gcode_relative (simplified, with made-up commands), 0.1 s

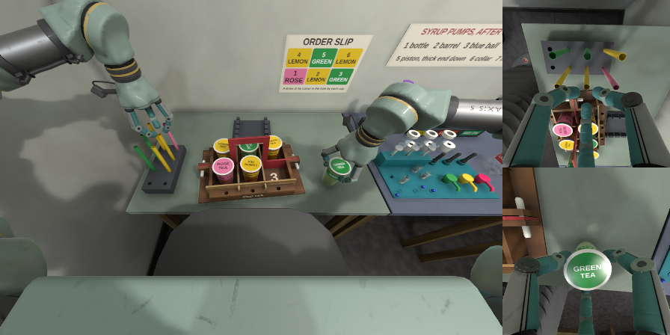R 407 -274 83, 13 1 -99, -41 -91 -7, 53, tips 0 -33 145, 30 18 146, -30 17 146. L 480 274 180, 0 0 -100, 86 51 0, 22, tips 0 19 147, 17 -10 147, -16 -9 146. Base. Head 0 54. Camera 99 0 512, 59 0 -81, 0 -100 0

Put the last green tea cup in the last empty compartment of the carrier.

T1 G91 G1 X-3.1 Y5.1 Z14.8 A0.0 B0.0 C0.0 S38.0
T2 G91 G1 X0.0 Y0.0 Z0.0 A0.0 B0.0 C0.0 S22.9
